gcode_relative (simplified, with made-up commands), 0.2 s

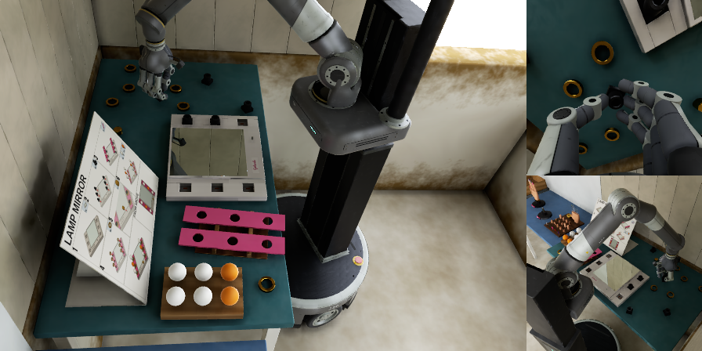R 489 -398 907, -3 -2 -100, 79 61 -4, 21, tips 0 -20 175, 30 15 176, 0 24 179, -30 15 176. Base. Camera 795 906 1923, -35 -59 -73, -91 41 11

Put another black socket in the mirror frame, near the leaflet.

G91 G1 X5.0 Y46.8 Z3.4 A-0.6 B0.6 C-4.5 S6.3
